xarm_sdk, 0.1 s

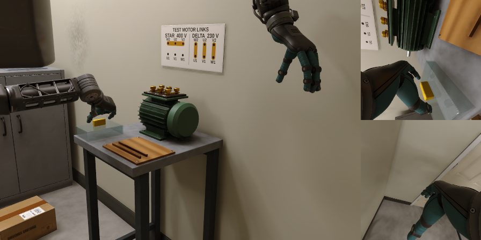R 629 -67 277, 3 3 -100, -7 -100 -3, 96, tips 15 -12 123, 21 106 124, 4 106 125, -13 107 122. L 292 578 63, -18 69 -70, -97 -25 0, 51, tips 15 -2 124, 15 -92 125, 6 -44 74, -10 -40 66. Base. Camera 31 -580 370, 46 85 -26, 88 -47 2
right.set_servo_cartesian([628.6, -67.3, 276.6, -178.2, -1.8, -4.0])
right.set_gripper_position(850)
right.move_thumb(14.9, -12.1, 123.1)
right.move_index(21.1, 105.7, 124.2)
right.move_middle(3.9, 106.3, 125.3)
right.move_ring(-12.6, 106.7, 121.6)
left.set_servo_cartesian([291.9, 577.8, 62.6, 179.9, 45.3, -75.8])
left.set_gripper_position(451)
left.move_thumb(15.2, -1.8, 124.4)
left.move_index(15.2, -91.6, 125.2)
left.move_middle(6.1, -43.8, 74.4)
left.move_ring(-9.9, -40.3, 65.7)
base.move(0.0, 0.0, 0.0)

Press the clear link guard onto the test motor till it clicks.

right.set_servo_cartesian([628.7, -67.1, 276.9, -178.3, -1.8, -4.0])
left.set_servo_cartesian([291.4, 582.6, 51.3, 180.0, 45.2, -75.8])
left.set_gripper_position(455)
left.move_thumb(15.0, -1.2, 123.8)
left.move_index(14.8, -92.4, 125.0)
left.move_middle(6.1, -43.8, 74.5)
left.move_ring(-9.9, -40.3, 65.8)
base.move(0.1, 0.0, 0.0)
